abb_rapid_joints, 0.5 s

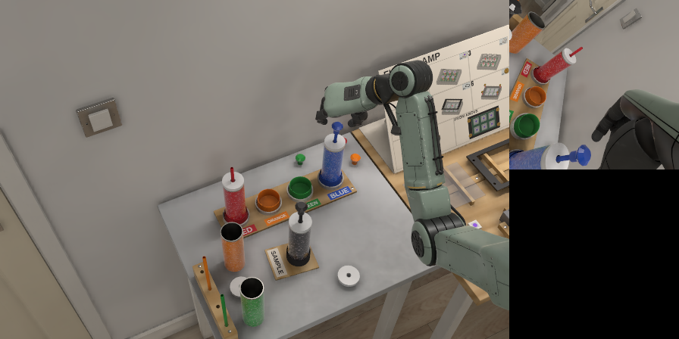R joints -1 36 100 31 -100 -63, 718 114 250, 37 -7 -93, 29 95 4, 30, tips 20 22 149, 20 90 150, 8 52 89, -13 48 80. Torso joints 660. Camera -217 495 1339, 60 -11 -79, -21 -98 -2
MoveAbsJ [-0.8,35.8,100.0,31.2,-100.2,-63.5], vmax, fine, tool0;
g_MoveTo 29.9;
Set_thumb [19.6,22.2,148.7];
Set_index [19.6,90.1,150.2];
Set_middle [8.0,52.3,89.1];
Set_ring [-13.3,48.3,79.7];
Set_torso [659.7];

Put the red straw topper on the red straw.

MoveAbsJ [3.5,39.1,92.1,30.4,-94.7,-68.8], vmax, fine, tool0;
g_MoveTo 30.1;
Set_thumb [19.7,22.2,148.7];
Set_index [19.6,90.0,150.1];
Set_middle [7.9,52.5,88.5];
Set_ring [-13.3,48.3,79.8];
